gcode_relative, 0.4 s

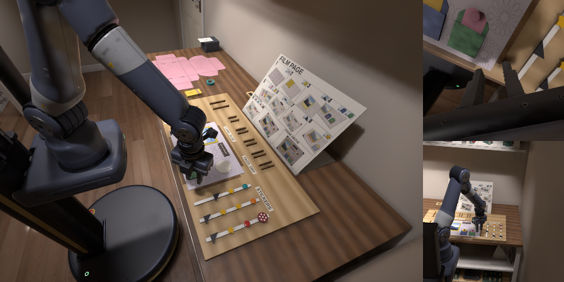R 381 -212 74, 0 1 -100, 71 -70 0, 29. Base. Camera 307 -550 594, 25 65 -72, 94 -35 1

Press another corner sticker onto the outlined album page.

G91 G1 X6.1 Y-91.8 Z2.2
